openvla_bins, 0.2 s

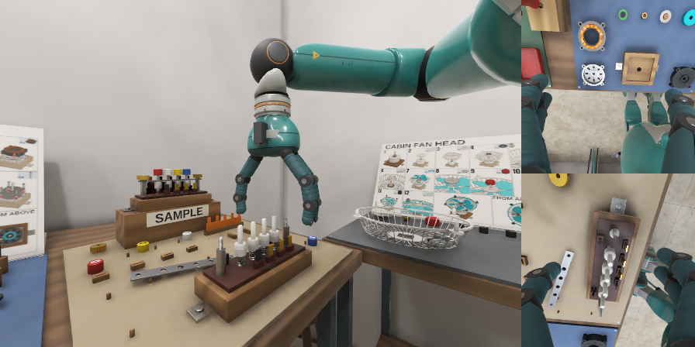R 20 58 320, 0 100 1, 85 0 -53, 109, tips 0 -64 146, 12 62 147, -12 62 147. L -433 -108 -71, 0 100 2, 70 -2 72, 126, tips 0 75 145, 12 -74 147, -12 -74 147. Base. Head -46 1. Camera 162, 0 -100 -2

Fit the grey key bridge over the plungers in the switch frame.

125 123 128 128 130 128 186 128 132 128 128 122 128 128 122 128 128 128 128 128 128 128 255 128 128 128 128 128 128 128 128 128 128 128 128 128 128
